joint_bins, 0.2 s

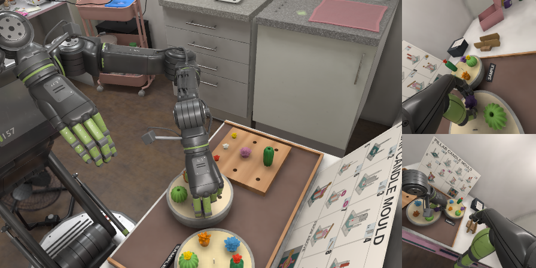R joints 122 20 -82 103 -93 98 -98, 426 -7 312, 0 0 -100, 100 0 0, 96, tips 15 -12 123, 21 106 124, 4 106 125, -13 107 122, -28 104 102. L joints 78 40 -74 91 74 -60 12, 571 126 73, 1 -2 -100, -79 62 -2, 28, tips 15 -24 124, 24 -67 125, 6 -67 124, -10 -43 56, -22 -42 51. Torso joints 371. Camera 903 -239 738, -49 57 -66, 79 61 -6

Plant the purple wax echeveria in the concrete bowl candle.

128 128 128 128 128 128 128 255 128 128 128 128 128 128 128 128 128 128 128 128 128 128 128 127 128 128 128 127 129 128 37 127 128 127 128 128 128 129 128 128 128 128 128 128 128 128 128
